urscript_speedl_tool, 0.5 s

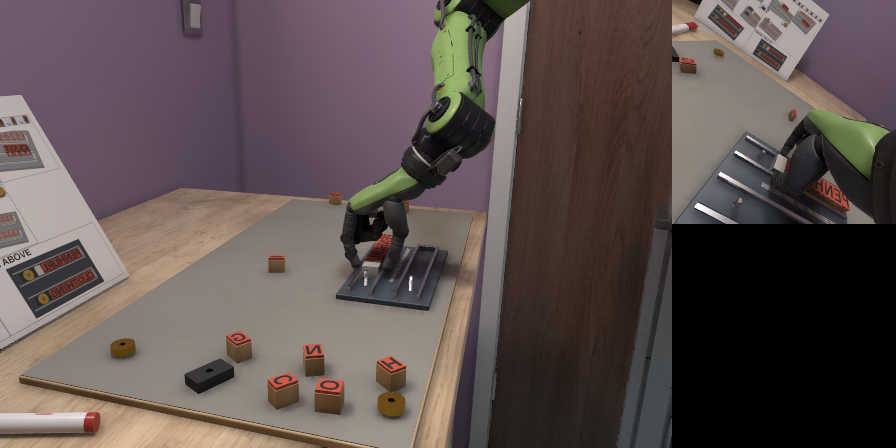R 51 279 740, -3 100 -3, -95 -2 30, 17, tips 15 24 124, 16 69 125, 7 44 65, -10 42 58. Base. Camera 320, 0 29 96, 100 0 0

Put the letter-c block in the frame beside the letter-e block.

speedl(in_tool([0.005, 0.002, -0.026, -0.03, 0.02, 0.00]), a=5)
rq_move(206)
set_thumb([0.000, 0.000, 0.000])
set_index([-0.002, 0.000, 0.000])
set_middle([-0.002, 0.000, 0.010])
set_ring([0.000, -0.002, 0.008])
set_base([0.000, 0.000, 0.000])
